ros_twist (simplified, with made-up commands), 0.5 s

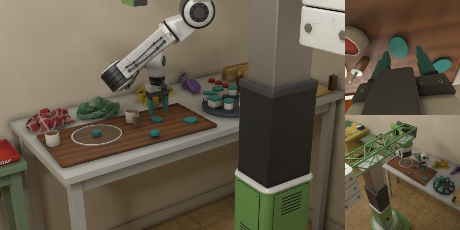R 681 -24 54, 0 0 -100, 0 -100 0, 60. Base. Camera -1069 922 810, 80 -47 -37, -51 -86 -3

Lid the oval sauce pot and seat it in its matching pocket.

twist: {linear: {x: -0.001, y: 0.012, z: -0.030}, angular: {x: 0.00, y: 0.00, z: 0.02}}
gripper: {position: 0.060}
cmd_vel: {linear: {x: 0.000, y: 0.000}, angular: {z: 0.000}}
